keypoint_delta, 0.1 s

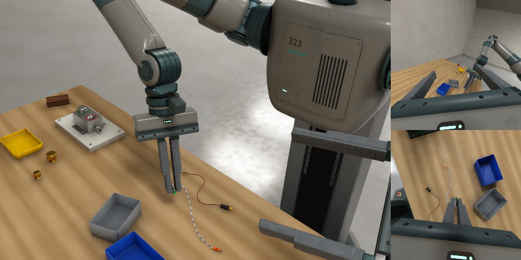R -48 575 641, 9 95 -30, -96 0 -28, 9. L 119 335 385, -88 7 46, 40 -41 82, 128. Camera 647, 0 56 83, 100 0 0

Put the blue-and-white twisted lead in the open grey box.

R498435492485500495500500504 L500500500501500500501500500
